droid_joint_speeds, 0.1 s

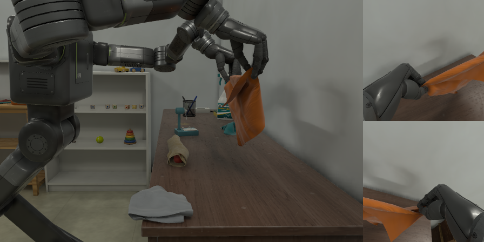R joints 102 64 -84 106 63 -63 64, 569 -288 1097, 26 22 -94, 95 -22 22, 0, tips 15 43 124, 25 50 126, 4 49 126, -13 47 121, -28 49 109. L joints 88 16 -71 93 46 -81 77, 567 -50 1059, 13 -27 -95, -99 -1 -13, 0, tips 13 -42 124, 18 -52 126, 3 -48 125, -13 -47 122, -27 -49 110. Torso joints 279. Base. Camera 374 -993 1108, 4 98 -18, 100 -3 1

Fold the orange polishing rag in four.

[-0.18, 0.05, 0.01, -0.01, 0.13, 0.35, -0.17, 1.00, 0.000, 0.000, 0.000, 0.000, 0.000, 0.000, 0.000, 0.000, 0.000, 0.000, 0.000, 0.000, 0.000, 0.000, 0.000, 0.32, -0.14, -0.07, -0.16, 0.10, -0.37, -0.29, 1.00, 0.000, 0.000, 0.000, 0.000, 0.000, 0.000, 0.000, 0.000, 0.000, 0.000, 0.000, 0.000, 0.000, 0.000, 0.000, -0.001, 0.000, 0.000, 0.00]
